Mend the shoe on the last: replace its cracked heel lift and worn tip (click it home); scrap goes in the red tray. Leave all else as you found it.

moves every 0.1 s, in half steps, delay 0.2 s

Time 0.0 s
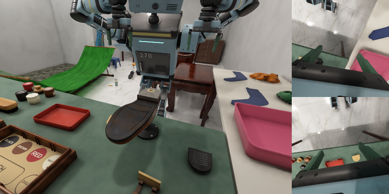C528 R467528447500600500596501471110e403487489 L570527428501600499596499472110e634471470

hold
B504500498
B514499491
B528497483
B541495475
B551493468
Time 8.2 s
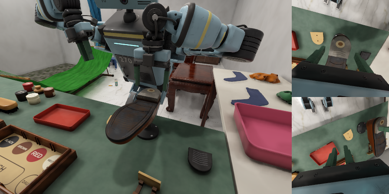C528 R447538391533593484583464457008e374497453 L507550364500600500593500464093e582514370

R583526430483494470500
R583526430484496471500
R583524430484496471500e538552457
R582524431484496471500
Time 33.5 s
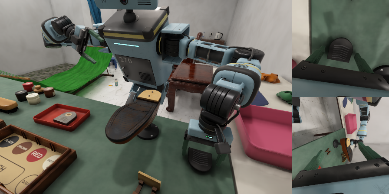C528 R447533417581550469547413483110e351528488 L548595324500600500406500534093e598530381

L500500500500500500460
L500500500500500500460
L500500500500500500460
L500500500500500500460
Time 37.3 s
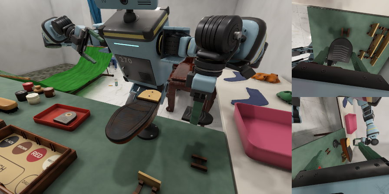C528 R447533417581550469547413483110e351528488 L539556332500600500457500410070e596521380

L481478517500462500500
L480478519500462500500
L479480521502462501500
L481482522503462499500
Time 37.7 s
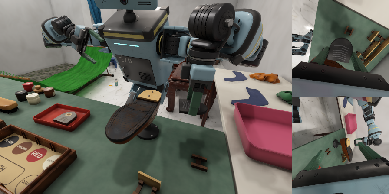C528 R447532417581550469547413483110e351528488 L536552336500600500484500401070e595520379

L479484521501462498500
L477484521500464500500
L477486524500464500500
L477488524500462500500
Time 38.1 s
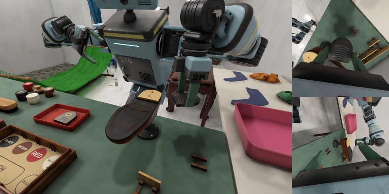C528 R447533417581550469547413483110e351528488 L530547341500600501515501401070e593519377

L477490524500462500500
L477492524500462500500
L477494524500462500500
Re500502500 L476496523500462500500e491490495
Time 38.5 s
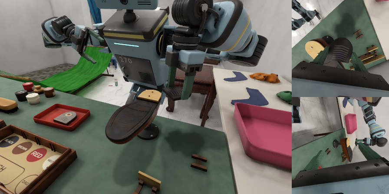C528 R447532417581550469547413483110e351528488 L526545345499600500539500408070e592518376

L475498525500462500500
L476500526501462498500
L477504524501462498500
L478508522500462500500
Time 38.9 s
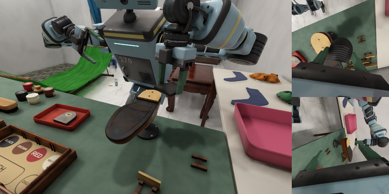C528 R447533417581550469547413483110e352528488 L521545351499600500563500422070e590517375

L478510522500462500500
L478514522500464500500
L482520520500464500500
L488522514500466500500
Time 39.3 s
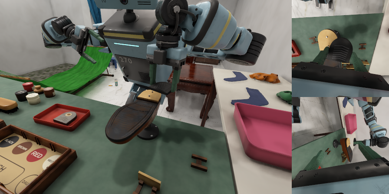C528 R447533417581550469547413483110e352528488 L516546355500600499582500443070e587517373

L493518508500474500500
L498514503500482500500
L499508502
hold
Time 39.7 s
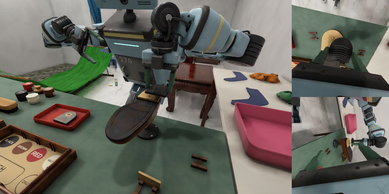C528 R447532417581550469547413483110e352528488 L514551358500600499593500462070e586518373

hold
hold
L487504511
L476510523497500501500
L471514527e487494490
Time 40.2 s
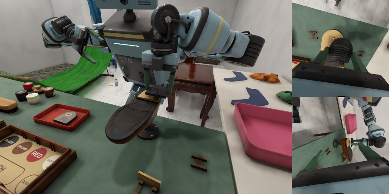C528 R447532417581550469547413483110e352528488 L514551358500600499593500464070e586518373

L475514525
L485508515
L494504506
L500506500
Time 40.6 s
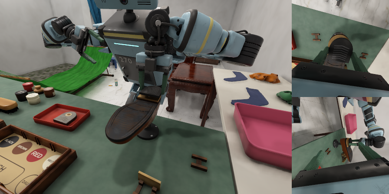C528 R447533417581550469547413483110e352528488 L508554363499600498593500464071e583517371

L500510500
L500512500
L500510500
hold
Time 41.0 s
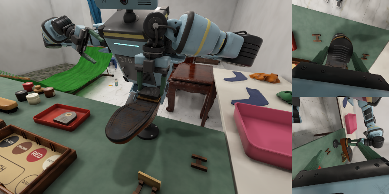C528 R447532417581550469547413483110e352528488 L508555364499600498593500464073e583518371

hold
L500510500
L500516500
L500524500
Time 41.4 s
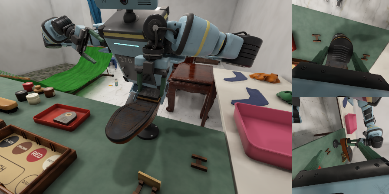C528 R447532417581550469547413483110e352528488 L508556364499600498593500464074e583518371

L502530501
L502536501
L502540501
L502540501
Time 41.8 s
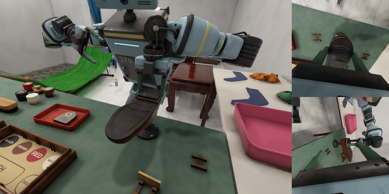C528 R447532418581550469547413483110e352528488 L508557364498600496593500464074e583519371

L502536501
L500522500
L500508500
L500492500
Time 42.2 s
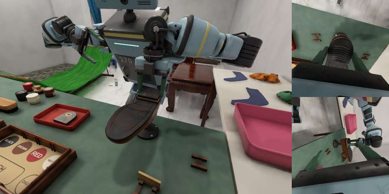C528 R447533418581550469547413483110e352528488 L508557364498600496593500464074e584519371

L500482500
L500480500
hold
hold
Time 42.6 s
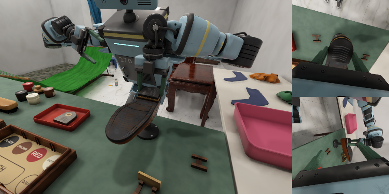C528 R447533417581550469547413483110e351528488 L508556364500600499593500464074e583519370

hold
L498504499
L500510500
L500514500
L500512500
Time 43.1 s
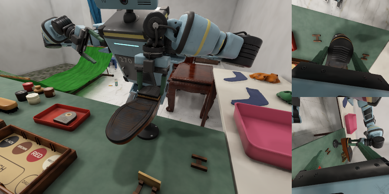C528 R447532417581550469547413483110e352528488 L508555364499600499593500464074e583518370

L500508500
L500504500500500500519
hold
hold
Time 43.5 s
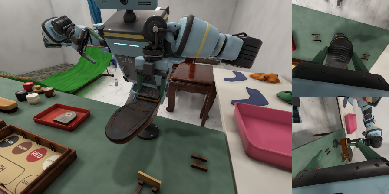C528 R447532417581550469547413483110e352528488 L508557364499600498593500464074e583519371

hold
L500498500500500500517
L500484500
L501470503
